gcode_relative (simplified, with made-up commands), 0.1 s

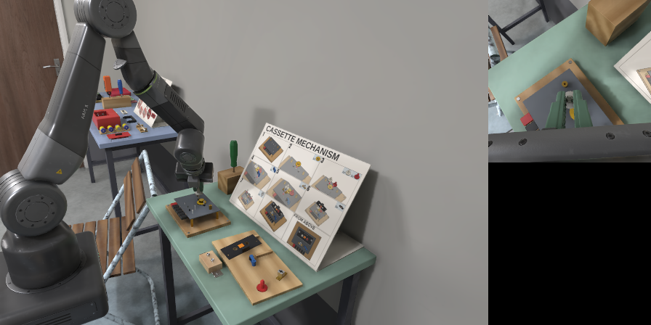R 502 164 95, 26 48 -84, 87 -49 0, 10. Camera 165 -759 607, 44 80 -40, 88 -47 2

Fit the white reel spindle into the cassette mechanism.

G91 G1 X-0.1 Y0.2 Z-1.6 A0.0 B0.0 C0.0 S6.9
